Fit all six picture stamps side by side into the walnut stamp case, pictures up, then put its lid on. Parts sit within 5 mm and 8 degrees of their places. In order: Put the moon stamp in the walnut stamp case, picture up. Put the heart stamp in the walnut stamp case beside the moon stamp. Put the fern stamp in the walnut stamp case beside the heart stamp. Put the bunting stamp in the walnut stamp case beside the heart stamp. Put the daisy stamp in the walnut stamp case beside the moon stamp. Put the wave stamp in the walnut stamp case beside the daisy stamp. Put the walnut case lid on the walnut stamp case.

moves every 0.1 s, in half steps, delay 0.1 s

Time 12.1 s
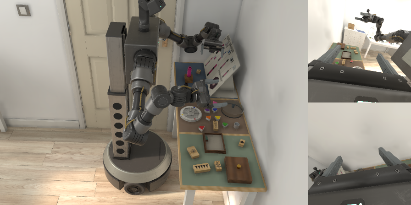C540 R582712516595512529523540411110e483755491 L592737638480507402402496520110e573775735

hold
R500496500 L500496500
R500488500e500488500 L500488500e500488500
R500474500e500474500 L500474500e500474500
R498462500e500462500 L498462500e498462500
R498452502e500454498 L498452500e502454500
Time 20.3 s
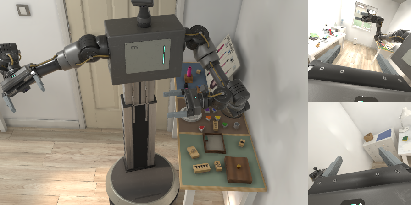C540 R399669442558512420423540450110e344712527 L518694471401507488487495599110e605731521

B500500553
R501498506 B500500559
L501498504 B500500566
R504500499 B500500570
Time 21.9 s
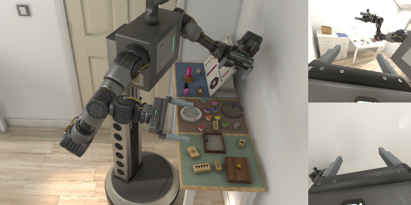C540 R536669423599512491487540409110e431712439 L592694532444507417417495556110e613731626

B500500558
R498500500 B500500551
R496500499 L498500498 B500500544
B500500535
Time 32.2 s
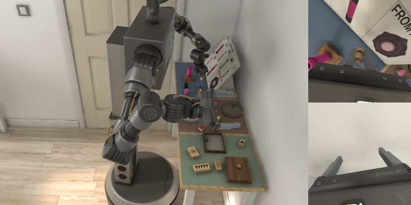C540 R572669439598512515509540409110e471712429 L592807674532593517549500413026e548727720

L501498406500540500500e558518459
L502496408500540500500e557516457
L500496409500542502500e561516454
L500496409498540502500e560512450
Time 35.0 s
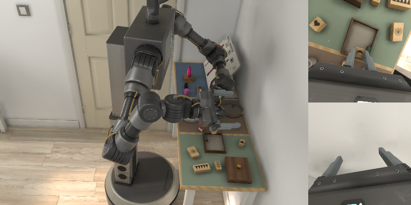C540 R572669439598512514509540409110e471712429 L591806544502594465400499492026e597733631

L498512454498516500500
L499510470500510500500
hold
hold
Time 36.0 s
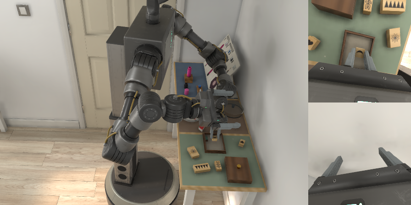C540 R572669439598512515509540409110e471712429 L591809535499593464400500503026e595732620

L498510500
L498512502500502502500
L498512502
L500512502
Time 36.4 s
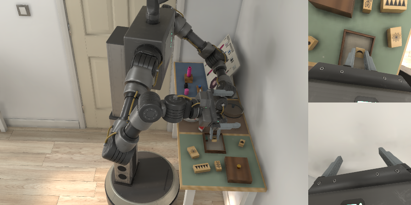C540 R572669439598512515509540409110e471712429 L591811535498593464400499504026e595732620

L498512500
L498512500
L500512500
L500512500
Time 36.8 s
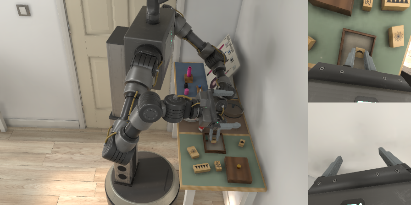C540 R572669439598512515509540409110e471712429 L591814535498593465400499504026e594733620

L500512500
L500512500
L500512500
hold
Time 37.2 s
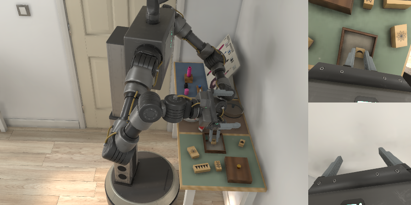C540 R572669439598512515509540409110e471712429 L591816535498593464400499504026e593734619

hold
L500500502
hold
hold
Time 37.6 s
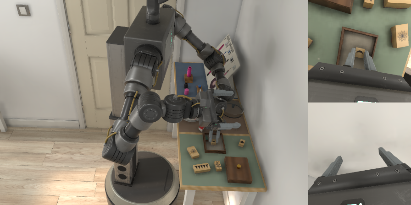C540 R572669439598512515509540409110e471712429 L591817535498593464400499504026e593735619

L498500500500500500510
L500500500500500500507
hold
L500500500
L500498500
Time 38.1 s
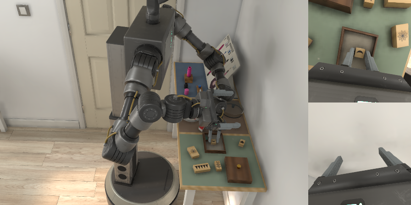C540 R572669439598512515509540409110e471712429 L591817535498593464400499504033e593735619

L500490500
L500482500
L500474500
L502468502500498500531
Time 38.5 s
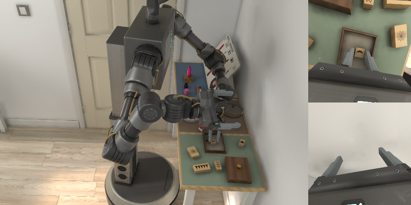C540 R572669439598512515509540409110e471712429 L591815535498593464400499504033e593734620

L508462501500494500500
L516464501500486500500
L524472500500480500500
L531478501498474500500
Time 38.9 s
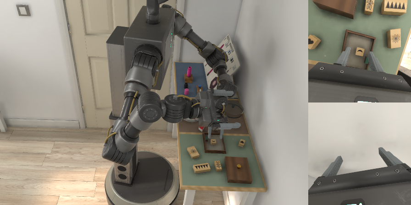C540 R572669439598512515509540409110e471712429 L592808535499593464400499499061e596731620

L538486499498468500500
L545492500498462498500
L547496500500460498500
L547496500500460498500
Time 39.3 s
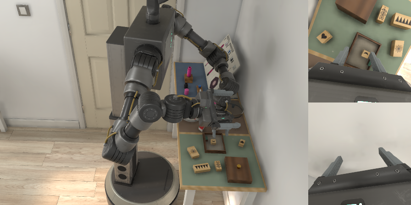C540 R572669439598512515509540409110e471712429 L601805535509593464403499474064e596731621

L547496500498460498500
L547496500498460498500
L547496502498462498500
L547496502500462498500
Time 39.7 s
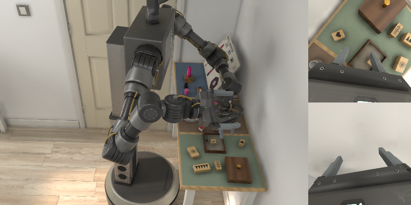C540 R572669439598512515509540409110e471712429 L609804535518593467413499451064e596731620

L545498502500460498500
L547498502500460498500
L551502503500460498500
L551504503500462498500
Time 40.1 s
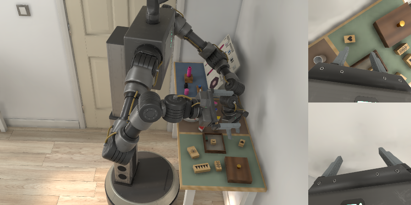C540 R572669439598512515509540409110e471712429 L620804535528592473432500427064e595730616

L547504502498466498500
L541504503500472498500
L531504501500480498500
L522504500500486498500
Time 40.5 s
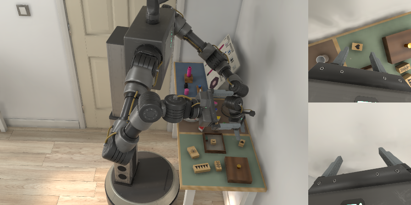C540 R572669439598512515509540409110e471712429 L629805536534592479448500414064e594730612

L513502502
hold
hold
L500510500
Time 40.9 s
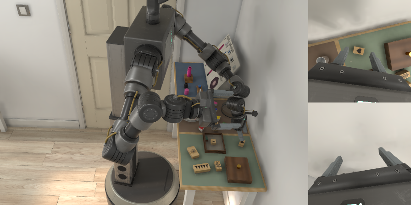C540 R572669439598512515509540409110e471712429 L632805536536592481454500411064e593729610

L500520500
L498530500
L498534498500500498500
L498540500
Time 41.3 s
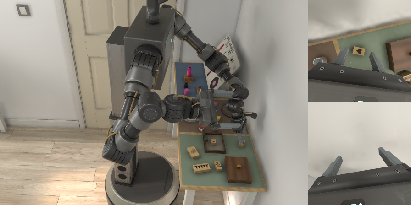C540 R572669439598512515509540409110e471712429 L632810536536592481454500411064e592730610

L500538500
L500530502
L500520500
L498510500
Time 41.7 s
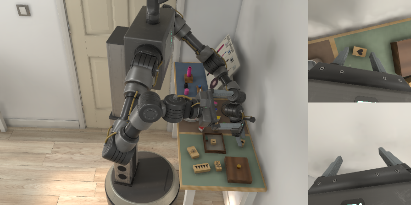C540 R572669439598512515509540409110e471712429 L632817536536591481454500411064e589733607

hold
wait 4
L500500500500500500460
L500500500500500500460
L500500500500500500460
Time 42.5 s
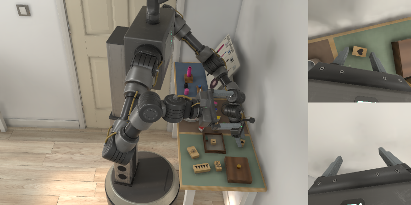C540 R572669439598512515509540409110e471712429 L631817536536591481454500411064e589733607

hold
L500500502500500500460
L500500502500500500490
L500492500500500500490
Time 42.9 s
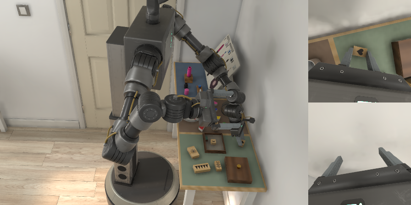C540 R572669439598512515509540409110e471712429 L631817536536591481454500411040e589733607

L498480500500500500490
L494470501500504500500
L486466503500510500500
L480466504500516500500
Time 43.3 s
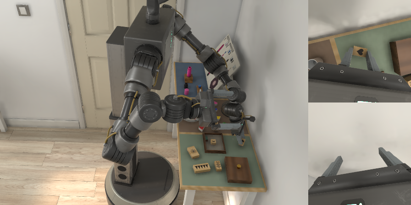C540 R572669439598512515509540409110e471712429 L631814536536591481453501412040e591732609

L475464507500522500500e515500536
L469472506500528500500
L461484507500534502500
L454494506500538502500
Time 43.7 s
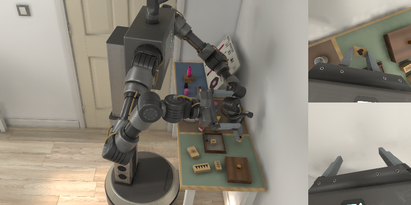C540 R572669439598512515509540409110e471712429 L626807536534591476441501420040e594732616

L453496509500540502500
L453498509500540500500
L453498509498538500500
L453498509498538500500
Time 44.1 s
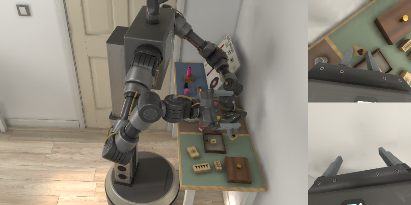C540 R572669439598512515509540409110e471712429 L617806538526591468421501439040e596732623

L453498509500538502500
L453500509500540502500
L453500509500540500500
L449502511500538500500
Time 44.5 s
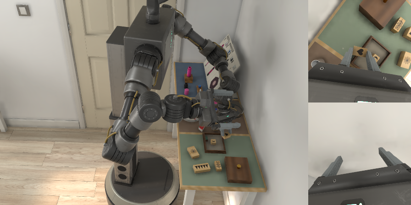C540 R572669439598512515509540409110e471712429 L607806539516591462407500462040e597731628

L445504512500538500500
L447506512500536502500
L453506511500532502500
L461506509500524500500
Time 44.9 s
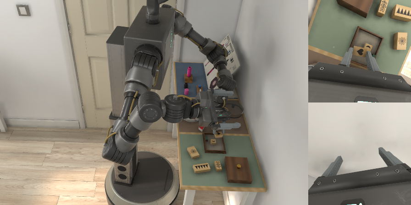C540 R572669439598512515509540409110e471712429 L595807542504591459400500491040e598731631

L469506508500518500500
L478504504500512500500
hold
hold
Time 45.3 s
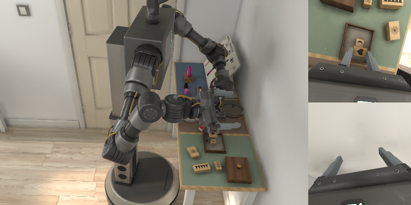C540 R572669439598512515509540409110e471712429 L589808543499591459400500503040e598732632

hold
L500500502
L500504502
L500510502
L500512500
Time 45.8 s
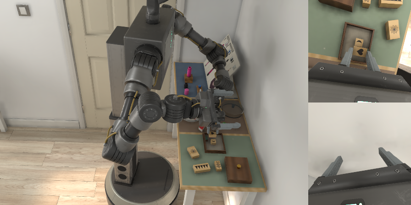C540 R572669439598512515509540409110e471712429 L589808543499591459400500503040e598732632

L500512500
L500512500
L500512500
L500512500
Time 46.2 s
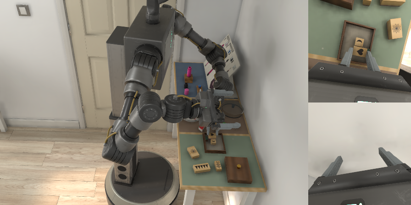C540 R572669439598512515509540409110e471712429 L589811543499591459400500503040e597733632

L500512500
L500512500
L498512500
L498512500
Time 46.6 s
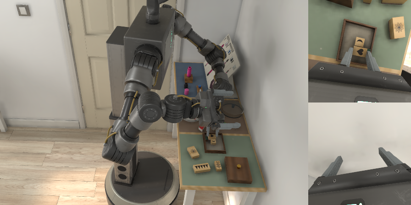C540 R572669439598512515509540409110e471712429 L590814543499591459400500503040e596734632

L498512500
L500510500
L500506498
L500502498
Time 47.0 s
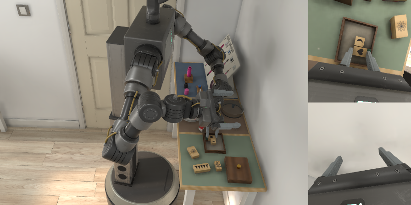C540 R572669439598512515509540409110e471712429 L589816543499591459400500503040e595735631

L500500500
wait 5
L500500500500500502510
L500500500500500502507
hold
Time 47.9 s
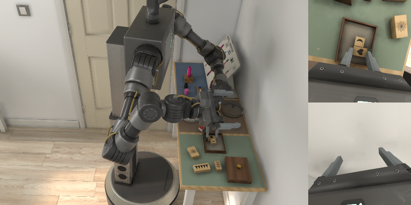C540 R572669439598512515509540409110e471712429 L589816543498591459400500503040e595735631

hold
L500498500
L500492500
L500484500
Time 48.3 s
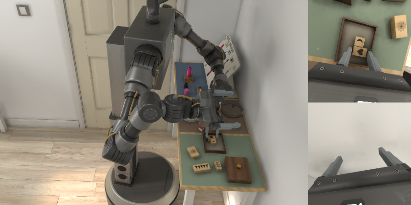C540 R572669439598512515509540409110e471712429 L589816543498591459400499503047e595735631

L500474502
L501468506502500498500
L507462515504500497500
L514460530505500495500
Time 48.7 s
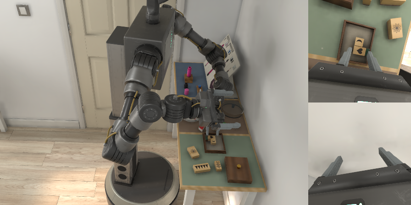C540 R572669439598512515509540409110e471712429 L589810543499591460400500503047e597733632

L521462549507498493500
L529466568508498490500
L536472587512498490500
L542476598514498487500
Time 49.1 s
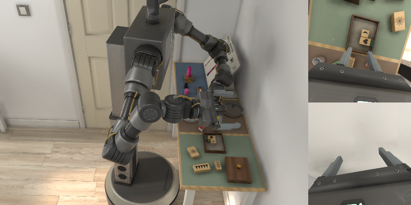C540 R572669439598512515509540409110e471712429 L594803554505593464400506502047e601728638

L543480604514498487500
L546480606516496485500
L544480606516496485500
L546480606516496485500
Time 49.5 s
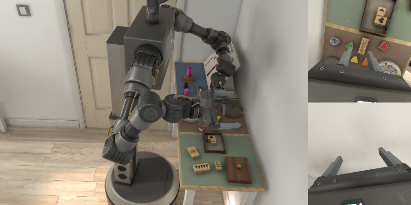C540 R572669439598512515509540409110e471712429 L603798575515595474401516501047e604721651

L544482608516498485500
L546486607516498485500
L544494606514498487500
L543500602512496488500
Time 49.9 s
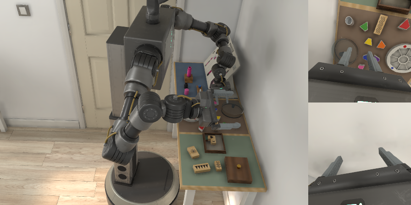C540 R572669439598512515509540409110e471712429 L612795597525595484403526501047e605714665

L537506589510498490500
L530510576509498492500
L522510555507498495500
L517510540
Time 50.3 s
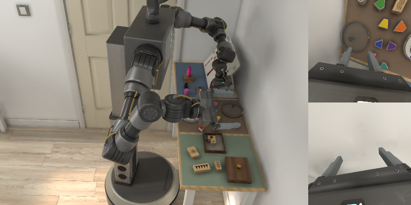C540 R572669439598512515509540409110e471712429 L618796614531595491405531501047e601712678

L509506519502500498500
hold
hold
hold
hold
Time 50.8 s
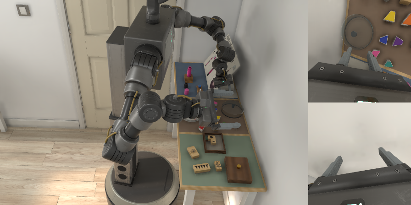C540 R572669439598512515509540409110e471712429 L620797618533594492406533502047e599712682

R502504502502500502500
R506508501509500502500
R513514502515500503500
R519522503520502507500e512508500
R523528504524502508500e518512501
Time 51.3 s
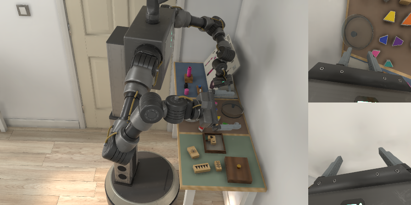C540 R574671439598513515508546412110e472713429 L620797618533594492406533502047e599712682

R527536505530502511500e518512501
R532542508535502512500e516514501
R535548512539504513500e521514502
R539554515544504516500e523516502
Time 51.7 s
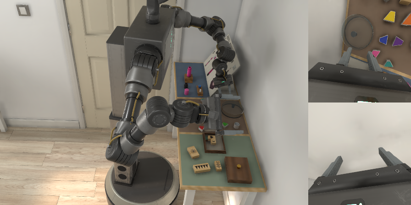C540 R579678440597517517503562422110e475715429 L620797618533594492406533502047e599712682

R542560521548504520500e527514501
R547566524551506521500e531516502
R548572530553506523500e533518504
R550578538556508526500e535518504
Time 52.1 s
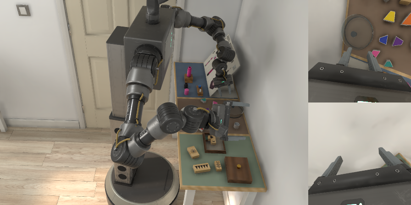C540 R589692445595524521489586450110e482719430 L620797618533594492406533502047e599712682

R551582544556510528500e540516505
R550584550556510530500e542516505
R549590556557512534500
R546594563557514536500
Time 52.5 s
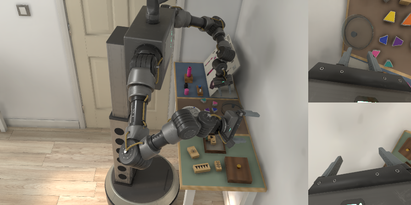C540 R598706452591533526471594483110e488721431 L620797618533594492406533502047e599712682

R543594567556516539500e548512507
R538598574554516541500e548508507
R530598578551518544500e550504505
R525598579547520544500e552506509
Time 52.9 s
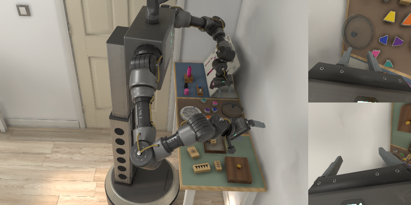C540 R607726466583546532447581523110e498724432 L620797618533594492406533502047e599712682

R518598576543522545500e552502509
R512598575538524544500e550500509
R503596573533526545500e550498509
R496596570528528544500e550496509
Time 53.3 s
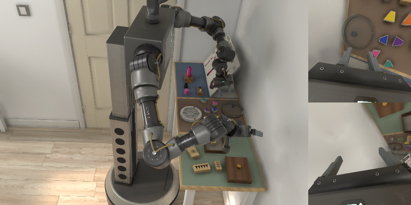C540 R611746482572559536432550554110e508726434 L620797618533594492406533502047e599712682

R491592561524530542500e550494509
R483590554520530541500e548492509
R480584544515532540500e547490510
R476582537511532537500e544488508
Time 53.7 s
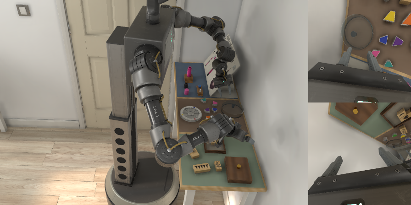C540 R610765495559573534435518574110e518725437 L620797618533594492406533502047e599712682

R472578527508532533500e542486509
R471572518503532530500e540486507
R469566510501530526500e536486508
R470562501498530525500e536484508
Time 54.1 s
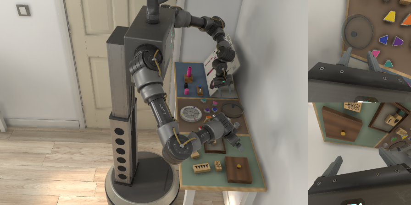C540 R604781501548584527452499588110e527722439 L620797618533594492406533502047e599712682

R471554495498528521500e532482506
R472548491495528517500e530484507
R475542486494526513500e525486506
R477536484494522511500e521486504
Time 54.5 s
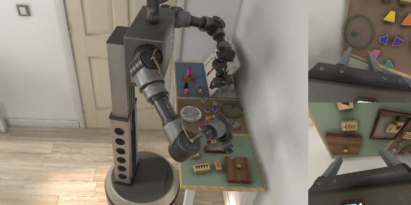C540 R599793500539591516471495596110e533719440 L620797618533594492406533502047e599712682

R478530482494520509500e519486505
R483524483495518507500e517488505
R485520484495514507500e515492503
R487516486497510505500e511492502
